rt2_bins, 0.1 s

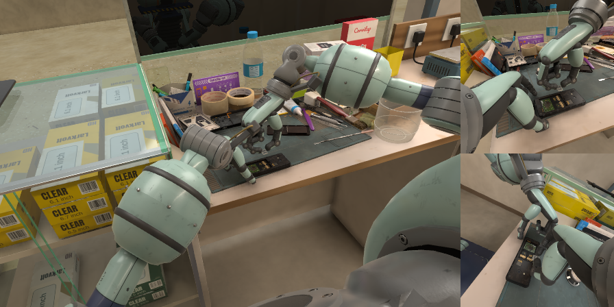R 577 15 29, -19 -1 -98, 3 100 -2, 1, tips 17 34 106, 18 57 108, 6 44 67, -10 41 59. L 556 72 13, 3 -49 -87, -100 -3 -1, 41, tips 15 -9 124, 15 -86 125, 6 -43 74, -10 -41 66. Camera 39 259 447, 78 -24 -58, -33 -94 -7

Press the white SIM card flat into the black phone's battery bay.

0 128 128 128 128 128 128 254 128 128 128 128 128 128 128 128 128 128 128 128 128 128 128 128 128 128 183 128 125 128 128 131 127 128 128 128 128 128 128
